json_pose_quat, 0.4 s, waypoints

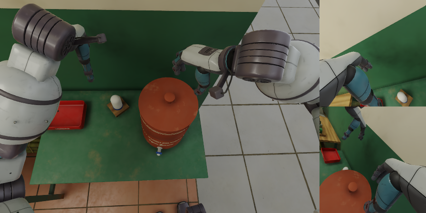R 551 -100 451, 5 1 -100, 94 33 5, 72, tips 22 12 153, 30 104 155, 6 105 155. L 728 199 435, 0 0 -100, -100 0 0, 119, tips 22 14 152, 30 -130 154, 6 -130 154. Camera 286 99 925, 39 -16 -91, -29 -95 4
{"right": {"position": [0.551, -0.100, 0.451], "rotation": [0.016, 0.579, 0.815, 0.017], "gripper": 0.072, "thumb": [0.022, 0.012, 0.153], "index": [0.030, 0.104, 0.155], "middle": [0.006, 0.105, 0.155]}, "left": {"position": [0.728, 0.199, 0.435], "rotation": [0.001, 0.708, -0.707, 0.000], "gripper": 0.119, "thumb": [0.022, 0.014, 0.152], "index": [0.030, -0.130, 0.154], "middle": [0.006, -0.130, 0.154]}}

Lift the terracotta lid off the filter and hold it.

{"right": {"position": [0.545, -0.044, 0.432], "rotation": [0.017, 0.546, 0.837, 0.025], "gripper": 0.074, "thumb": [0.022, 0.011, 0.153], "index": [0.030, 0.105, 0.155], "middle": [0.006, 0.106, 0.155]}, "left": {"rotation": [0.001, 0.708, -0.707, 0.001]}}
